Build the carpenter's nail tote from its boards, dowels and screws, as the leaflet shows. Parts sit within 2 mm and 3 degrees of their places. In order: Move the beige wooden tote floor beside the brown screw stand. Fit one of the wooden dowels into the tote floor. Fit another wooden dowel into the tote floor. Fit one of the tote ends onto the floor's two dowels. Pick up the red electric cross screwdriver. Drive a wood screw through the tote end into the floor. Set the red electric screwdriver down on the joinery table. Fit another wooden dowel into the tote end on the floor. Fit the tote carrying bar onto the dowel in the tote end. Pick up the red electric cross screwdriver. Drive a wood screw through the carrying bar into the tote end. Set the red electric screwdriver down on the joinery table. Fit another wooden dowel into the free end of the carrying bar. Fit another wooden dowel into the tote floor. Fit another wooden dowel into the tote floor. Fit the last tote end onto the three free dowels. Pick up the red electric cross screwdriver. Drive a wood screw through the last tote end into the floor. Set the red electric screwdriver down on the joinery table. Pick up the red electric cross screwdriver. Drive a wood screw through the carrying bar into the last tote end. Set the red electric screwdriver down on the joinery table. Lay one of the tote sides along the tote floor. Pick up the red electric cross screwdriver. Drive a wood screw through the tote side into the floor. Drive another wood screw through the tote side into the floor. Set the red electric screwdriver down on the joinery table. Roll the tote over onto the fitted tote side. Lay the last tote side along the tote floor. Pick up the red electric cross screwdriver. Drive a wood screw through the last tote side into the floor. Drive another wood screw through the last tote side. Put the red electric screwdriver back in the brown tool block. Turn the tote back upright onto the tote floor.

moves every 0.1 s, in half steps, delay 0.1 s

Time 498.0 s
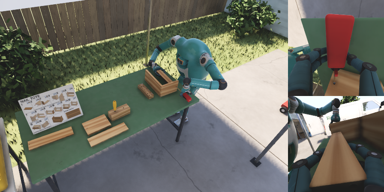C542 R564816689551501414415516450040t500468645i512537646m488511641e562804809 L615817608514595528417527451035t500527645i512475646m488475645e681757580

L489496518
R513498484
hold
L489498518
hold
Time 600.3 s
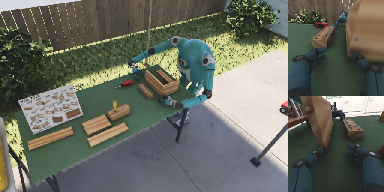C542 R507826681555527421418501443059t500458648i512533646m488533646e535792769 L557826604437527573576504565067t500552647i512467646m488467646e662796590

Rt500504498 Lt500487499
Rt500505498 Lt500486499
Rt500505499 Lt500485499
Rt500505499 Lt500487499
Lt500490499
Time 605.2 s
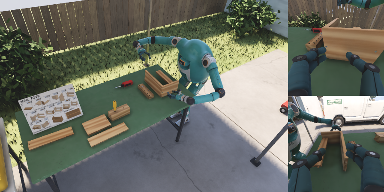C542 R520773698554527420417501444051t500465646i512533646m488533646e538771799 L580811606436527572575504565050t500534646i512467646m488467646e689786585

B495514500
B493517500
B492521501
B491524501
B490526500
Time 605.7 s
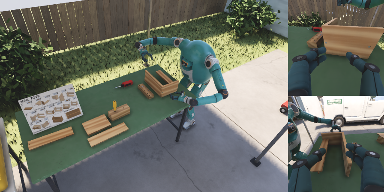C542 R528773692554527420417501444051t500465646i512533646m488533646e547771793 L588811600436527572575504566050t500534646i512467646m488467646e698786579

B489528500
B488531500
B487533501
B487535501
B486537501
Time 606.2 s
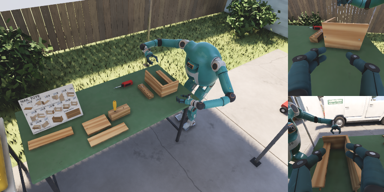C542 R543773681554527420417501444051t500465646i512533646m488533646e562771782 L603811590436527572575504566050t500534646i512467646m488467646e713786569

B486538500
B485538500
B485539500
B485539501
B485539501
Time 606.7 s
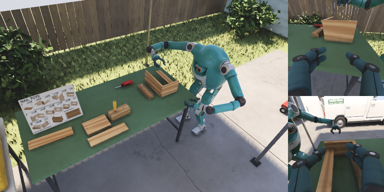C542 R561773668554527421417501444051t500465646i512533646m488533646e580771769 L621811577436527572575504566050t500534646i512467646m488467646e731786556

B485538501
B486537500
B486536500
B486535501
B487533501
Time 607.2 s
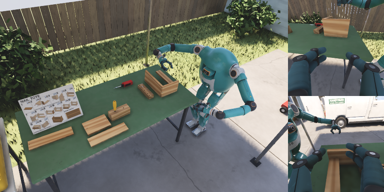C542 R579773655554527421417501444051t500465646i512533646m488533646e597771756 L639811564436527572575504566050t500534646i512467646m488467646e749786544

B488531500
B489529500
B490526501
B491523501
B492521500
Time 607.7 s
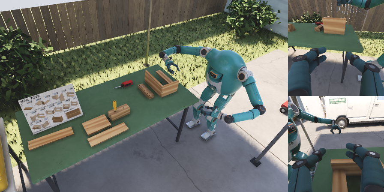C542 R593773645555527421418501443051t500465646i512533646m488533646e610771747 L654811554435527571575504566050t500534646i512467646m488467646e763786534

B494517500
B495514500
B496510500
B497507500
hold
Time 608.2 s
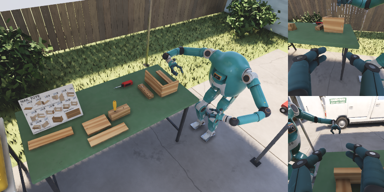C542 R600773640555527421418501443051t500465646i512533646m488533646e616771742 L661811549435527571575504566050t500534646i512467646m488467646e769786530

B500502499
B500503495
B500505491
B500508486
B500511481
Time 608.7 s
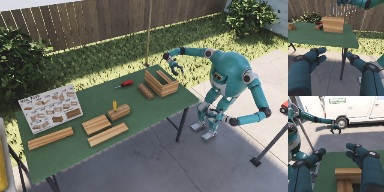C542 R600773641553527420417501445051t500465646i512533646m488533646e620771743 L660811549437527573576504565050t500534646i512467646m488467646e767786527

B500514477
B501516473
B501519469
B501521465
B500523461
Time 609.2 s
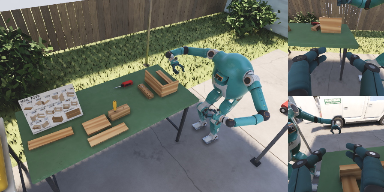C542 R603773647545527415411501454051t500465646i512533646m488533646e634771747 L653811549444527579582504557050t500534646i512467646m488467646e757786516

B501525457
B501527454
B501529451
B501530448
B502532445
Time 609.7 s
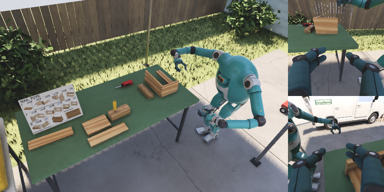C542 R611773656530527408405501469051t500465646i512533646m488533646e658771749 L643811551459527587591504542050t500534646i512467646m488467646e739786500

B502534442
B502535440
B502536438
B502538436
B502538434
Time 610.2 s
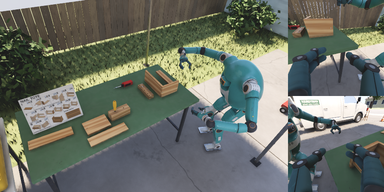C542 R622773666508527404400501492051t500465646i512533646m488533646e690771746 L630811557479527594598504521050t500534646i512467646m488467646e711786485

B503539433
B503540433
B503540432
B502540432
B502540432
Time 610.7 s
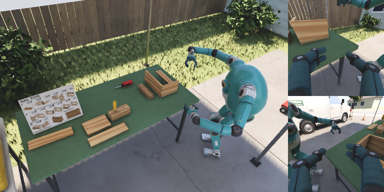C542 R636773674484527405401501517051t500465646i512533646m488533646e723771734 L617811566504527596600504495050t500534646i512467646m488467646e677786476

B502540432
B503539432
B503539433
B503538434
B502538436
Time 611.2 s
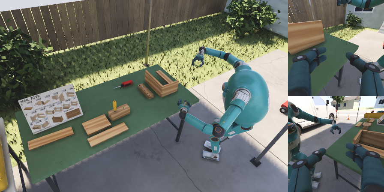C542 R653773678460527412409501541051t500465646i512533646m488533646e751771714 L606811578528527592595504470050t500534646i512467646m488467646e642786476

B502536438
B502535440
B502534442
B501533444
B501531447
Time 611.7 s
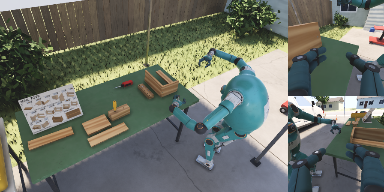C542 R668773678441527424421501561051t500465646i512533646m488533646e772771691 L600811592548527583586504449050t500534646i512467646m488467646e613786484

B501529450
B501527454
B501525457
B501523461
B501521465
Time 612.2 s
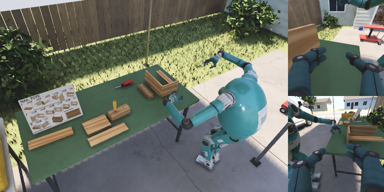C542 R680773675429527435433501574051t500465646i512533646m488533646e784771671 L597811602562527574576504435050t500534646i512467646m488467646e591786493

B501518469
B501516472
B500514476
B500511481
B500508486
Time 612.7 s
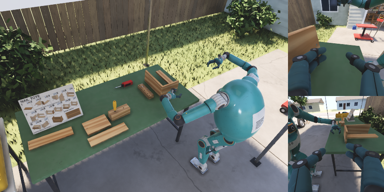C542 R686773673422527443441501581051t500465646i512533646m488533646e789771658 L597811609570527566568504427050t500534646i512467646m488467646e580786501

B500506490
B500503495
hold
B500501501
B501503501
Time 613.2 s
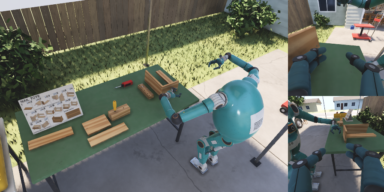C542 R688773672421527445443501582051t500465646i512533646m488533646e790771656 L597811611571527565566504425050t500534646i512467646m488467646e578786502

B501505502
B501506503
B502507504
B503509504
B503510505
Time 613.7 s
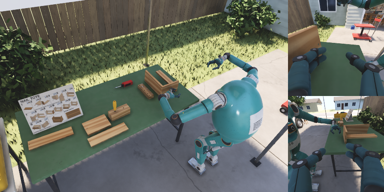C542 R684773671422527444442501582051t500465646i512533646m488533646e785771655 L593811608570527566567504426050t500534646i512467646m488467646e575786500

B503512506
B503513507
B503514507
B504516508
B505518509
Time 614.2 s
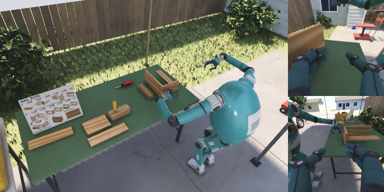C542 R674773668423527442440501580051t500465646i512533646m488533646e775771655 L585811603569527567569504428050t500534646i512467646m488467646e569786493

B505519510
B505520510
B505521511
B505522511
B506524512
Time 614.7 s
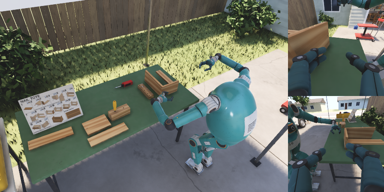C542 R659773662425527439437501578051t500465646i512533646m488533646e760771653 L572811594566527570572504430050t500534646i512467646m488467646e560786484

B507525513
B507526514
B507527514
B507529514
B507530515
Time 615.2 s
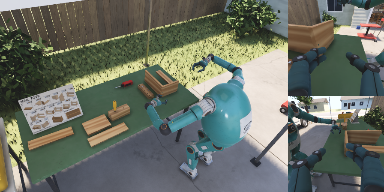C542 R639773655428527436433501575051t500465646i512533646m488533646e740771651 L556811583563527573575504434050t500534646i512467646m488467646e550786471

B507531516
B508531517
B508532517
B508534517
B508535517
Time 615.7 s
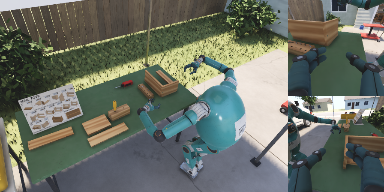C542 R616773644432527431429501570051t500465646i512533646m488533646e716771646 L537811567558527577579504439050t500534646i512467646m488467646e538786455

B509535518
B509536519
B509537519
B509537519
B509538519
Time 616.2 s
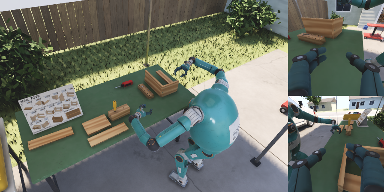C542 R590773630437527427424501565051t500465646i512533646m488533646e690771639 L517811548553527581583504445050t500534646i512467646m488467646e525786436

B510539520
B510539520
B510539520
B509540521
B509541521
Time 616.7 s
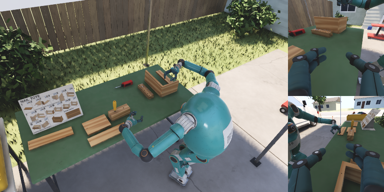C542 R563773613443527422419501559051t500465646i512533646m488533646e662771630 L497811525546527584587504451050t500534646i512467646m488467646e514786414

B510541521
B510541521
B510542521
B510542521
B510542521
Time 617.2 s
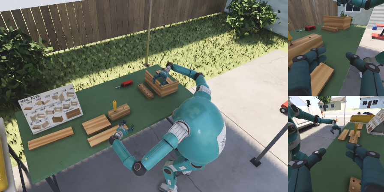C542 R537773593449527418415501553051t500465646i512533646m488533646e634771617 L478811500539527588591504458050t500534646i512467646m488467646e503786391

B510541522
B511541522
B511541521
B510542521
B510542521
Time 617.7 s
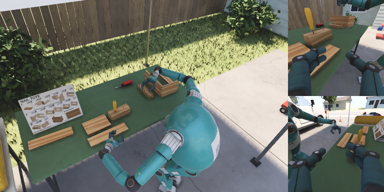C542 R512773570456527414411501546051t500465646i512533646m488533646e607771602 L460811473532527591594504466050t500534646i512467646m488467646e494786366

B510541521
B510541521
B509541521
B509540521
B510540520
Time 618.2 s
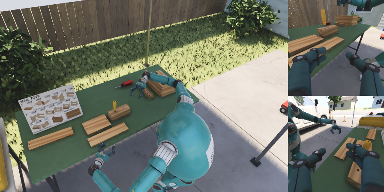C542 R489773546463527411408501538051t500465646i512533646m488533646e581771586 L445811445525527593596504473050t500534646i512467646m488467646e488786341

B510539520
B510538520
B509538520
B509538519
B509537518
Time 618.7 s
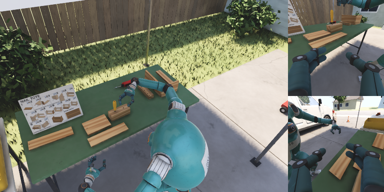C542 R469773522470527409405501531051t500465646i512533646m488533646e558771568 L433811418518527595598504481050t500534646i512467646m488467646e483786318

B509536518
B509535518
B508534518
B508534517
B508533517
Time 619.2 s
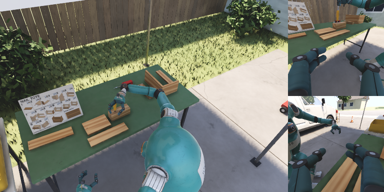C542 R453773498476527407403501525051t500465646i512533646m488533646e538771551 L424811392511527596599504487050t500534646i512467646m488467646e481786296

B508532516
B508530516
B507529515
B507528515
B507528514
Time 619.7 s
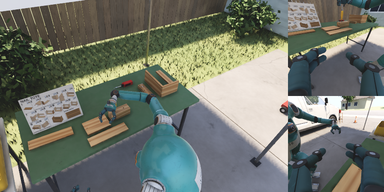C542 R440773477482527405402501519051t500465646i512533646m488533646e522771535 L417811369505527596600504493050t500534646i512467646m488467646e480786277

B507527514
B506525513
B506524512
B506522511
B505521511
